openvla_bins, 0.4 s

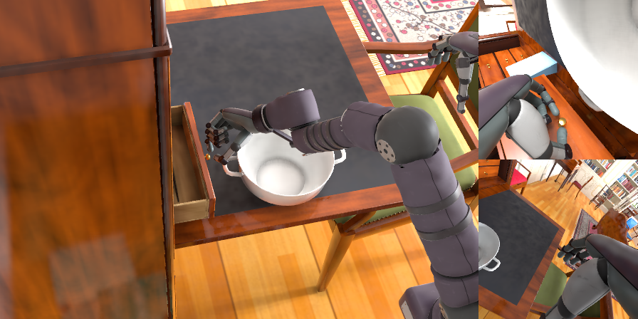R 425 -155 1292, -7 58 81, -24 -80 55, 114, tips 15 -24 137, 21 109 141, 4 109 141, -13 110 136, -28 111 118. L -67 -7 1466, -71 69 10, 41 53 -74, 9, tips 16 -24 122, 16 -61 123, 7 -35 79, -9 -32 70, -22 -32 62. Camera 1336, 7 -57 -82

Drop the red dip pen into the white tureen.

128 128 128 128 128 128 255 128 128 128 128 128 128 128 128 128 128 128 128 128 128 128 136 117 115 169 116 95 21 128 128 128 128 128 128 128 128 129 128 128 128 128 128 128
